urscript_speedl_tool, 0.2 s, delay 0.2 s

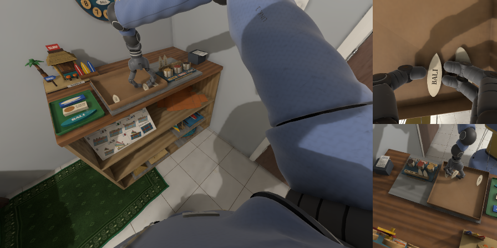R -265 427 712, 0 100 1, 90 0 44, 31, tips 0 -27 159, 15 26 160, -15 25 160. Base. Camera 455, 0 74 67, 100 0 0

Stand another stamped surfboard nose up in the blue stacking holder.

speedl(in_tool([0.000, 0.000, 0.000, 0.00, 0.00, 0.00]), a=5)
rq_move(223)
set_thumb([0.000, 0.030, 0.000])
set_index([0.000, -0.044, 0.001])
set_middle([0.000, -0.023, 0.001])
set_base([0.000, 0.000, 0.00])
